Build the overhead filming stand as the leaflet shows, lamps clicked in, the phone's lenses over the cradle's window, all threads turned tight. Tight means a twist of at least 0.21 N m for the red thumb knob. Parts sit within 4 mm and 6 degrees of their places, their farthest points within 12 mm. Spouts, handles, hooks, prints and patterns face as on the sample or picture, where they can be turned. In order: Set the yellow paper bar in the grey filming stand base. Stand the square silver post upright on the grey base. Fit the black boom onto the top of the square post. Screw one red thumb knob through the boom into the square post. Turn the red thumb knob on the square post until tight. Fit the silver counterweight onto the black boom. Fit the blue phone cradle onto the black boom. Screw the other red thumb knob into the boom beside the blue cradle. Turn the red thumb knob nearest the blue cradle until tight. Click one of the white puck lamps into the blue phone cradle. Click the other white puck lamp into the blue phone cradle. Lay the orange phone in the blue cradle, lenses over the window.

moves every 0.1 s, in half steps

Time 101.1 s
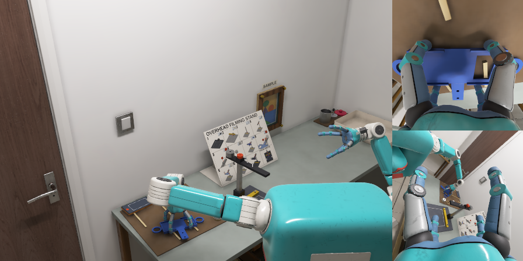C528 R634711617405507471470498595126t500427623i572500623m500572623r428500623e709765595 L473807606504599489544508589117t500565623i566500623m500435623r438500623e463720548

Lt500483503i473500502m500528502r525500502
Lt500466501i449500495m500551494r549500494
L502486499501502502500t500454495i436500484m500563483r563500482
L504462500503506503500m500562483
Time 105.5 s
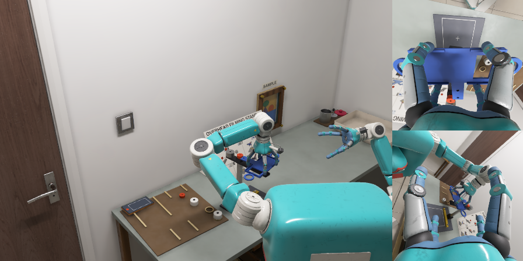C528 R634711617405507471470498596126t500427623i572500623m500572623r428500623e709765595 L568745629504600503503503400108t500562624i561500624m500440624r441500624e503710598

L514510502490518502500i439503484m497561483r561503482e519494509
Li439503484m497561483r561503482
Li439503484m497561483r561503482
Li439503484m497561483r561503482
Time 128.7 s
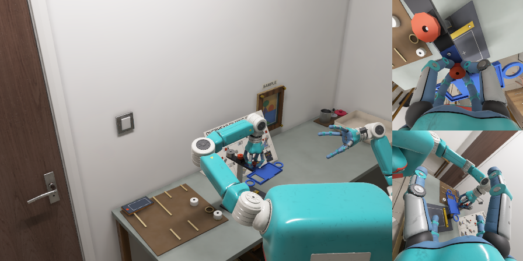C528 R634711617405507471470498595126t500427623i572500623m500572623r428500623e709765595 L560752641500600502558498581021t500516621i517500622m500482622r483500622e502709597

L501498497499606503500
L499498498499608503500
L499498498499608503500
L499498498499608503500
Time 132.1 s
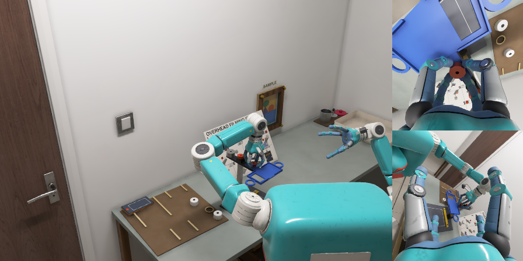C528 R634711617405507471470498595126t500427623i572500623m500572623r428500623e709765595 L560751641499600503451502413030t500521622i521500623m500478623r479500623e503715599

L499496498501402497500r493500500
L499498498503396497500
L499496498503392497500
L501496497501392497500e498488496
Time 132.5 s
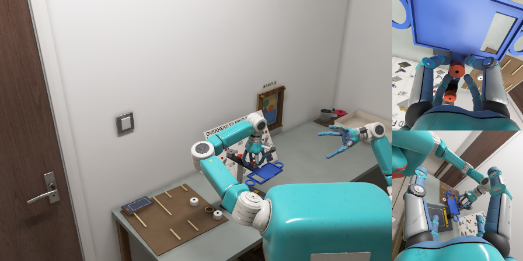C528 R634711617405507471470498595126t500427623i572500623m500572623r428500623e709765595 L559751641500600502528502404040t500526623i527500623m500473623r473500623e502714598

L501496497501392497500
L499498498504392498500
L499498498504392498500
L499496498501392497500t500501500
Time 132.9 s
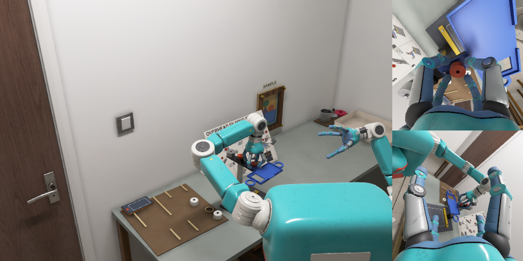C528 R634711617405507471470498595126t500427623i572500623m500572623r428500623e709765595 L560751641499600503589502455041t500527623i527500623m500473623r473500623e502712598

L501496497501392497500
L501498497503392497500
L499498498504392498500
L499496498504390498500e498486495
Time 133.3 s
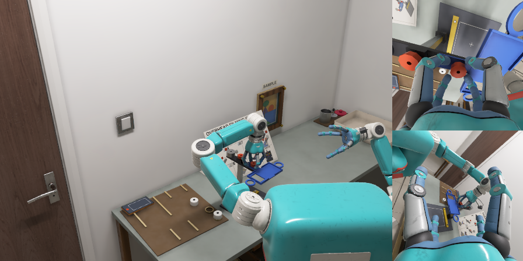C528 R634711617405507471470498595126t500427623i572500623m500572623r428500623e709765595 L560751641499600503594500535041t500527623i527500623m500473623r473500623e502711598

L499496498503390497500
L501498497501392497500
L501498497501392497500
L501496497503392497500
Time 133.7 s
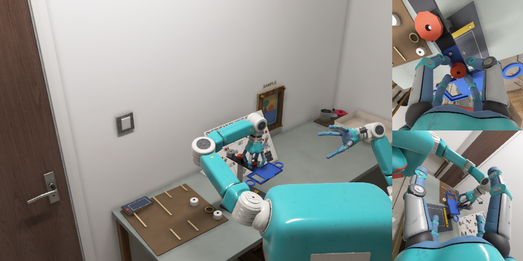C528 R634711617405507471470498595126t500427623i572500623m500572623r428500623e709765596 L560751641500600502538498592041t500527623i527500623m500473623r473500623e502708597

L499496498504392498500
L499498498502392499500
L500498500501392497500e503484497
L499496498503392497500
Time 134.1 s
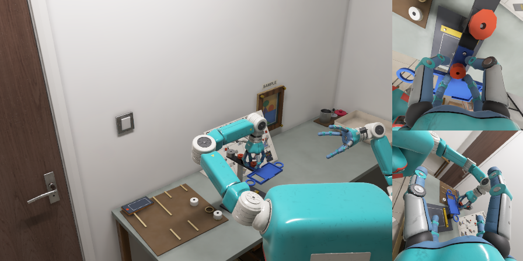C528 R634711617405507471470498595126t500427623i572500623m500572623r428500623e709765596 L560751641499600502458498591041t500527623i527500623m500473623r473500623e502706596

L499496498503392497500
L501498497501392497500
L501498497501392497500
L499496498504392498500
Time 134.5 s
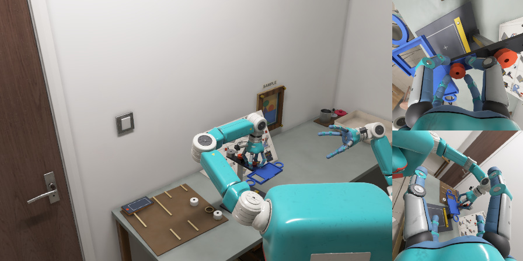C528 R634711617405507471470498595126t500427623i572500623m500572623r428500623e709765595 L560751641500600502405499532041t500527623i527500623m500473623r473500623e502704596

L499496498504394498500
L501496497501410497500
L499498498501432497500
L499498498502462499500
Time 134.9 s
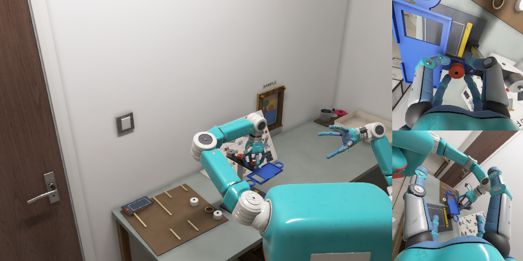C528 R634711617405507471470498595126t500427623i572500623m500572623r428500623e709765595 L559751641500600503404500472041t500527623i527500623m500473623r473500623e503702595

L501496497500486500500
hold
hold
L499498498500504500500t500496500i496500500m500504500r504500500
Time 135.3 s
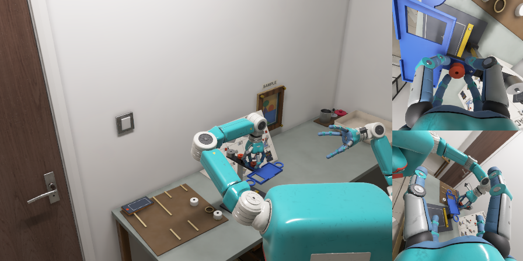C528 R634711617405507471470498595126t500427623i572500623m500572623r428500623e709765595 L560751641499600502405500469041t500527623i527500623m500473623r473500623e503701595

L499498498500512500500t500488500i489500500m500512500r511500500
L499498498500532500500i489500500r511500500
L499500498499556503500t500496499i494500498m500506498r506500498
L499500498499580503500t500488493i480500489m500520489r520500489
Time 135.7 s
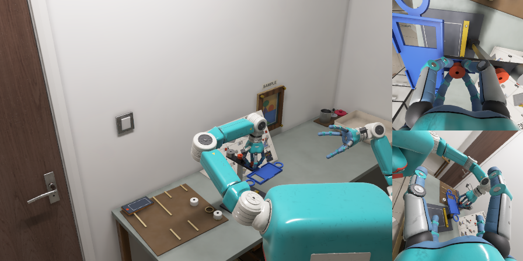C528 R634711617405507471470498595126t500427623i572500623m500572623r428500623e709765595 L560751641499600503400499501025t500519623i519500623m500480623r481500623e503702595

L501500497499600503500t500478485i467500476m500533476r532500477e499508503
L501500497499606503500t500471478i461500466m500539466r538500467
L501498497497608503500t500471477i460500464m500540464r539500465
L499498498497610503500
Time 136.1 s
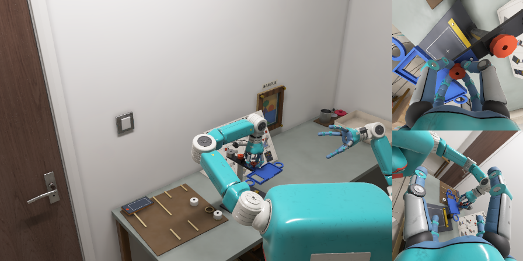C528 R634711617405507471470498595126t500427623i572500623m500572623r428500623e709765595 L560752641499600502432498573021t500516621i517500621m500482621r483500621e502705596

L499498498498608501500t500476483i465500472m500535472r534500473
L499498498498608501500t500480488i470500479m500531479r529500480
L499498498499610503500
L501498497499608503500
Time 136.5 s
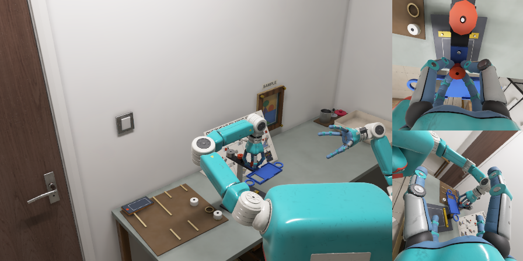C528 R634711617405507471470498595126t500427623i572500623m500572623r428500623e709765595 L560752641500600503507497600021t500517621i517500621m500482622r483500621e502708597

L501498497497608503500
L499498498497608503500
L500498500499608503500
L499498498498610501500e497502499
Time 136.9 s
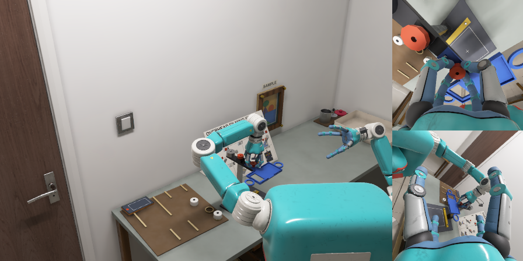C528 R634711617405507471470498595126t500427623i572500623m500572623r428500623e709765595 L560752641499600503578499563021t500517621i517500621m500482622r483500621e502710597

L501498497498610501500
L499498498499608503500t500476484i466500474m500534474r533500475
L499500498497610503500t500479487i469500479m500531479r530500480
L501498497497608503500
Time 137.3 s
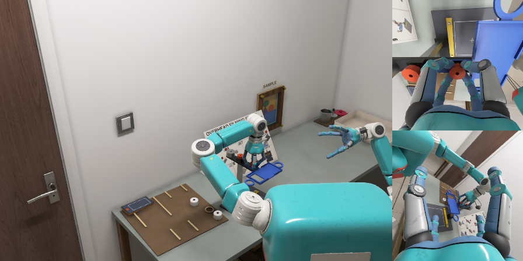C528 R634711617405507471470498595126t500427623i572500623m500572623r428500623e709765595 L560752641499600502599501485021t500517621i517500621m500482622r483500621e502711598

L499498498499608503500t500478485i468500476m500533476r531500477
L499498498498608501500t500476484i466500474m500534474r533500475
L499498498496608502500
L500498500499610503500t500475482i464500471m500536471r535500472
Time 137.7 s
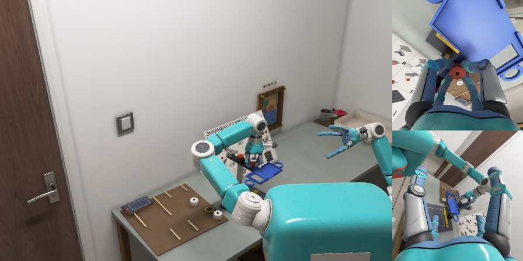C528 R634711617405507471470498595126t500427623i572500623m500572623r428500623e709765595 L560752641500600502556502417021t500517621i517500621m500482621r483500621e502713598

L500498500499608503500
L501498497497608503500m500536472
L501498497497610503500t500477485i467501475m500534475r532501476
L501498497499608503500t500480487i470501479m500531479r530501480
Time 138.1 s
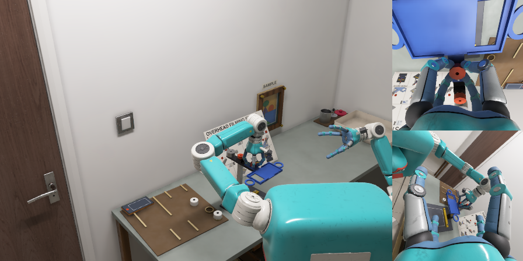C528 R634711617405507471470498595126t500427623i572500623m500572623r428500623e709765595 L560752641499600503477502403021t500517621i517500621m500482621r483500621e502715599

L499498498498604501500
L499498498498590501500
L501498497499570503500
L501498497499540503500
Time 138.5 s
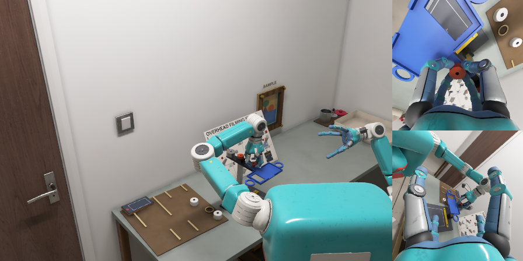C528 R634711617405507471470498595126t500427623i572500623m500572623r428500623e709765595 L560752641499600503426501433021t500517621i517500621m500482622r483500621e502716599

hold
L499498498500502500500
hold
hold
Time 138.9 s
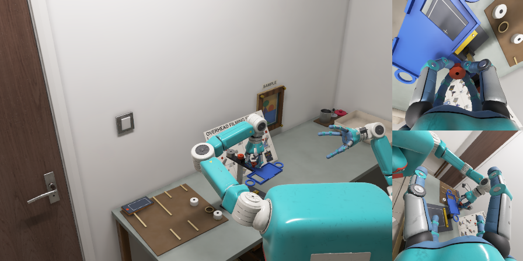C528 R634711617405507471470498595126t500427623i572500623m500572623r428500623e709765595 L560752641499600502424501435021t500517621i517500621m500482622r483500621e502716599

L499496498500496500500t500484491i475501485m500524485r524501486
L499494498500494500500t500494497i491500496m500509496r509500496
L499494498500494500500t500501500i501500500m500499500r499500500
L499494498500490500500t500502500i502500500m500498500r498500500
